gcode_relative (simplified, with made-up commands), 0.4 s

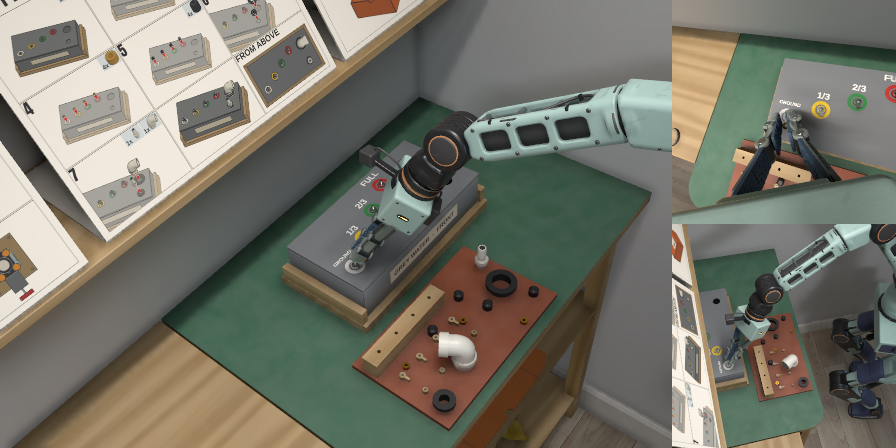R 600 327 940, 35 39 -85, 74 -68 0, 10. Base. Camera -160 704 1871, 64 -28 -71, -49 -87 -10

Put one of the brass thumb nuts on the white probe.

G91 G1 X10.1 Y8.7 Z-7.6 A0.1 B-0.4 C-1.2 S0.0
